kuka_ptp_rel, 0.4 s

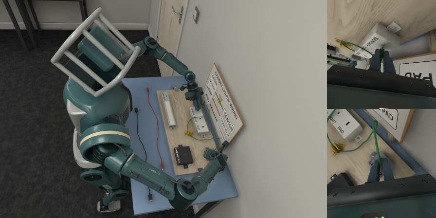R joints 79 39 -105 74 116 -32 -43, 596 -153 69, 32 54 -77, 86 -51 0, 11. L joints 81 38 -109 70 128 -35 -57, 598 158 74, 28 -58 -77, 91 42 1, 11. Torso joints 470. Base. Camera 87 -602 1129, 22 58 -79, 97 -19 13

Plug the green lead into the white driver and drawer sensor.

R: PTP_REL {A1 -2.33, A2 -0.84, A3 1.08, A4 -2.19, A5 0.53, A6 0.23, A7 -2.15}
R: GRIP(0.0)
L: PTP_REL {A1 -2.25, A2 -0.74, A3 1.11, A4 -2.03, A5 0.28, A6 0.03, A7 -1.81}
L: GRIP(0.0)
SET_base({forward -0.3, left 0.0, turn_left 0.00})
